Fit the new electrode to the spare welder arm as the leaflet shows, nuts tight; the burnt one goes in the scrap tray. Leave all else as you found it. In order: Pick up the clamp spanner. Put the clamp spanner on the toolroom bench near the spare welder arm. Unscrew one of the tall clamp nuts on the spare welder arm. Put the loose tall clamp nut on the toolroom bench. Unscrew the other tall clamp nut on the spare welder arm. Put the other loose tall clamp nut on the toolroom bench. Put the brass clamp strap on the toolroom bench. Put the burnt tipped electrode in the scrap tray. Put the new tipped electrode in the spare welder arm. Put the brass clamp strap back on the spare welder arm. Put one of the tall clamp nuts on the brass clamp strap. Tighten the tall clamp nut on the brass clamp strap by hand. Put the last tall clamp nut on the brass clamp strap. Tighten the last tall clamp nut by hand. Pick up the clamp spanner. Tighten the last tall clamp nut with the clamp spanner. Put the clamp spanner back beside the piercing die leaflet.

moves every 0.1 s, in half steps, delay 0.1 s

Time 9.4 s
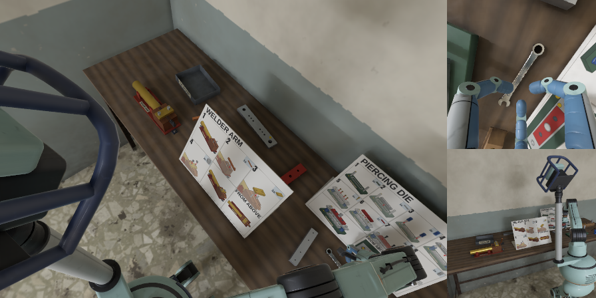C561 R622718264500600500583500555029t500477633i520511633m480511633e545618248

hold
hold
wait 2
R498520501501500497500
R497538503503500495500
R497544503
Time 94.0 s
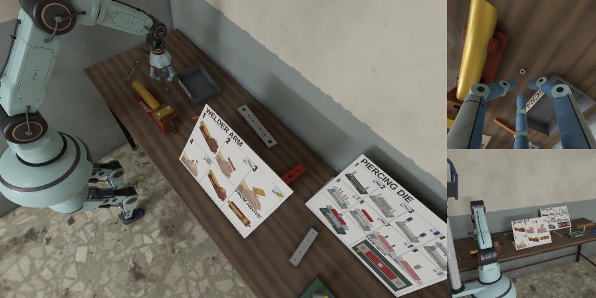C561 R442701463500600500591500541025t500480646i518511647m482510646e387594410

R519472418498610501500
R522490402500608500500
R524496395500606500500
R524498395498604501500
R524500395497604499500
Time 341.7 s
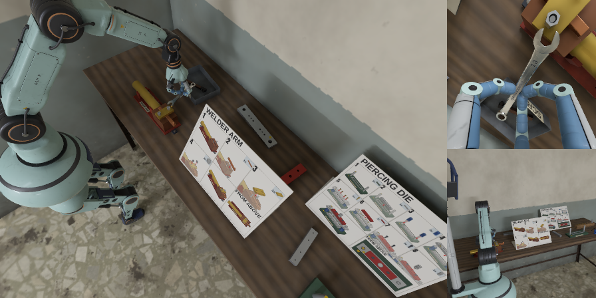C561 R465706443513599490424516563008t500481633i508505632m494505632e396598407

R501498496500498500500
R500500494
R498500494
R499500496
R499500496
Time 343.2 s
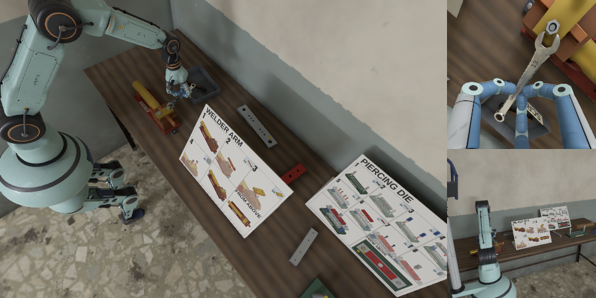C561 R464706441513599490424516562007t500481634i508505632m494504632e395597406

hold
hold
hold
hold
hold
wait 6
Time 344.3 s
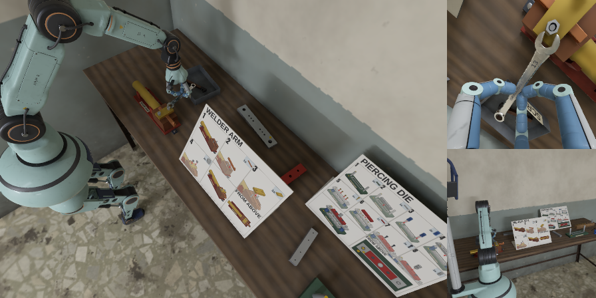C561 R464706441513599490424516562007t500481634i508505632m494504632e395598406

hold
hold
hold
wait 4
R503492508500496500500
R503482516500492500500
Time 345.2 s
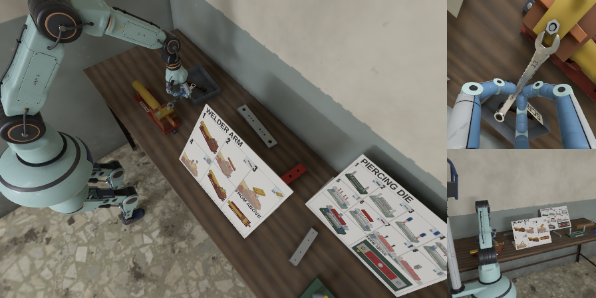C561 R464706441513599490424516562007t500481634i508505632m494504632e395598406

R503470514
R500464506
R501476502
hold
R500500500499498503500
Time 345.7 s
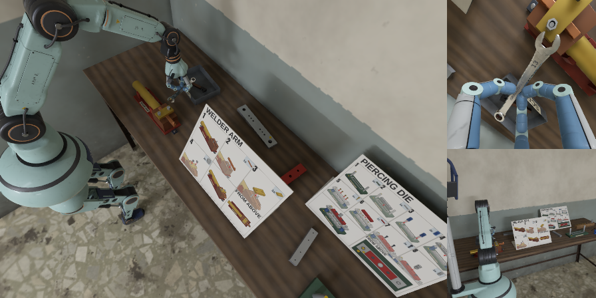C561 R465699443513599491421516560007t500481634i508505632m494504632e394596406

hold
R500500500500500500500
hold
R497500503500498500500
R478498518503482503500
R457496535504466507500
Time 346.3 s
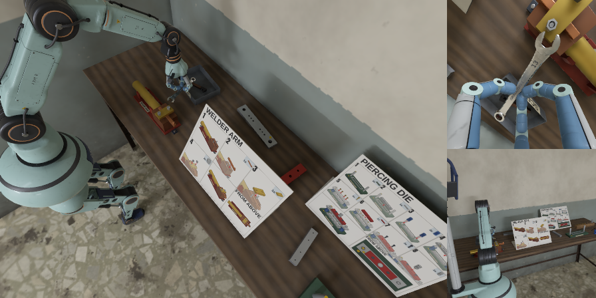C561 R465699444513599490421516559007t500481634i508505632m494504632e394596406

R437496551505450509500
R423500561504440511500
R420510565504434511500
R424524563502434512500
R446554546502446512500
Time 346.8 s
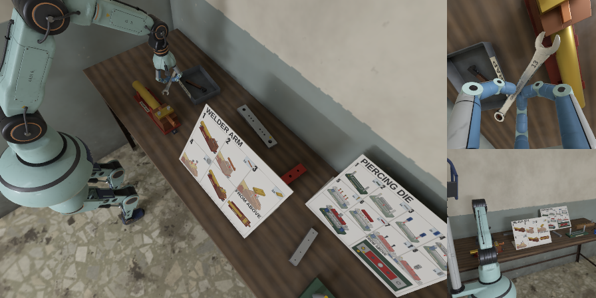C561 R448700458507600498402507517007t500481634i508505632m494504632e388593409

R470584525499462511500
R489596510501474508500
R497588503501484504500
R499570498500492500500
R499550498
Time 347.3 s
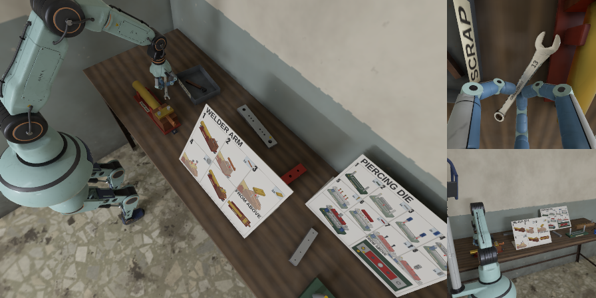C561 R439722464499600499402499481007t500481634i508505632m494504632e394604418

R499532498502500499500
R500522500
R500510500
hold
hold
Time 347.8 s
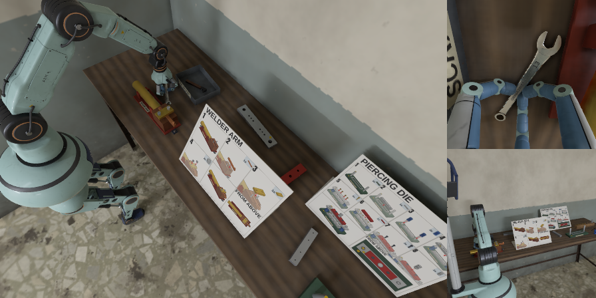C561 R439729464500600500402500481008t500482632i508506633m494505633e395606420

hold
R500500500
hold
hold
hold
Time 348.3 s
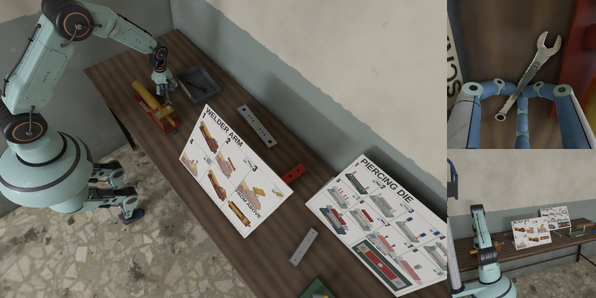C561 R439729464500600500402500481008t500482632i508506633m494505633e395606420

R500500500
hold
hold
hold
Ri495495495m506495495
Rt500504498i497496496m503496496
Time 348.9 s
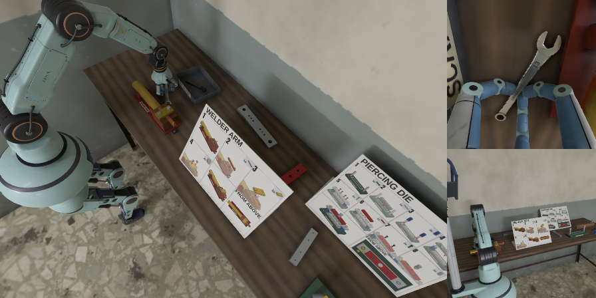C561 R439729464500600500402500481008t500482633i508506633m494505633e395606420

Rt500500499i503500498m496500498
Rt500496500i510504499m488505499
Rt500495501i512505501m486506501
Rt500495501i511506501m488506501
Rt500498500i505503501m494503501
